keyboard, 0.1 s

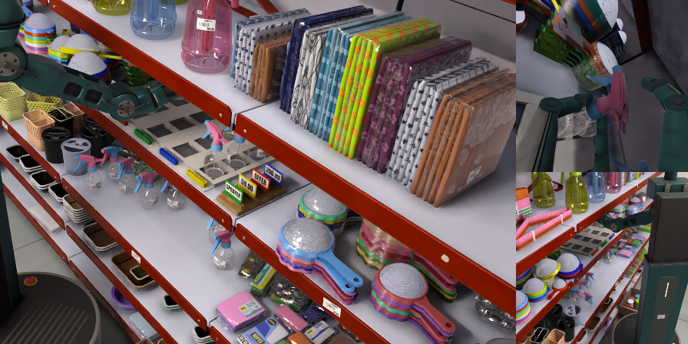R -170 818 1795, -13 24 96, 85 -47 23, 66, tips 0 -24 152, 63 37 152, -23 13 155. Base. Camera 1315, 6 56 83, 99 -12 0

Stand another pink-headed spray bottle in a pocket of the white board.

> f5 w1 e1 l1 x14
